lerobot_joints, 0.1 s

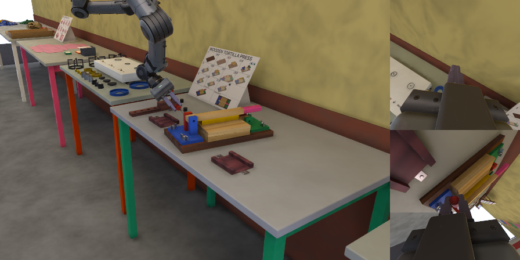R joints 22 47 -87 103 -40 -99 48, 270 -344 922, 38 -66 -64, 82 -8 57, 21. L joints 6 51 -29 125 50 -70 25, 535 409 1262, 80 44 -42, 48 -88 0, 0. Torso joints 666. Base. Camera -356 -1653 1407, 44 81 -38, 88 -48 0
{"right_j1.pos": 22.2, "right_j2.pos": 46.9, "right_j3.pos": -87.1, "right_j4.pos": 102.5, "right_j5.pos": -39.9, "right_j6.pos": -99.4, "right_j7.pos": 48.2, "right_grip.pos": 22, "left_j1.pos": 5.6, "left_j2.pos": 51.4, "left_j3.pos": -28.8, "left_j4.pos": 124.6, "left_j5.pos": 50.0, "left_j6.pos": -70.1, "left_j7.pos": 24.6, "left_grip.pos": 0, "t1.pos": 666.1, "forward.pos": 0.0, "left.pos": 0.0, "turn_left.pos": 0.0}

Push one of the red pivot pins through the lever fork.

{"right_j1.pos": 22.5, "right_j2.pos": 46.6, "right_j3.pos": -87.6, "right_j4.pos": 101.9, "right_j5.pos": -39.9, "right_j6.pos": -98.8, "right_j7.pos": 48.6, "right_grip.pos": 0, "left_j1.pos": 5.5, "left_j2.pos": 51.3, "left_j3.pos": -28.7, "left_j4.pos": 124.7, "left_j5.pos": 49.8, "left_j6.pos": -70.1, "left_j7.pos": 24.6, "left_grip.pos": 0, "t1.pos": 666.1, "forward.pos": 0.2, "left.pos": -0.2, "turn_left.pos": 0.0}
